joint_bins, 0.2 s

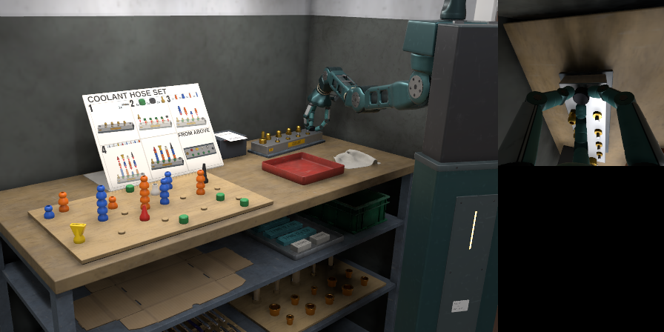R joints -6 68 39 1 -60 -166, 765 95 62, 12 18 -98, -99 8 -11, 26, tips 0 -21 153, 19 11 153, -18 10 154. Torso joints 558. Base. Camera -1182 781 548, 93 -20 -31, -21 -98 2

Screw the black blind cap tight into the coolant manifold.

126 126 134 116 125 144 13 128 144 119 108 117 114 148 116 114 128 128 128 128
